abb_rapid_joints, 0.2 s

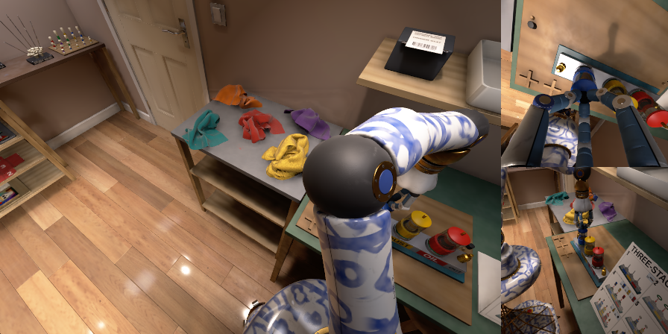R joints -64 39 -84 107 41 73 64, 469 25 165, 0 -1 -100, -11 -99 1, 11, tips 0 -14 146, 11 6 146, -12 6 146. Torso joints 464. Base. Camera 4 192 682, 53 34 -78, 54 -84 0
MoveAbsJ [-64.0,39.2,-84.3,106.8,40.6,73.0,64.2], vmax, fine, tool0;
g_MoveTo 10.6;
Set_thumb [0.0,-13.6,146.0];
Set_index [11.2,6.3,146.3];
Set_middle [-11.7,6.5,145.9];
Set_torso [463.6];
Set_base [0.0,0.0,0.0];

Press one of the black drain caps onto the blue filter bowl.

MoveAbsJ [-64.2,39.1,-84.5,106.6,40.4,73.3,64.3], vmax, fine, tool0;
g_MoveTo 0.0;
Set_thumb [0.0,-10.2,145.2];
Set_index [6.9,4.6,144.4];
Set_middle [-8.6,4.5,144.0];
Set_base [0.1,0.1,0.0];
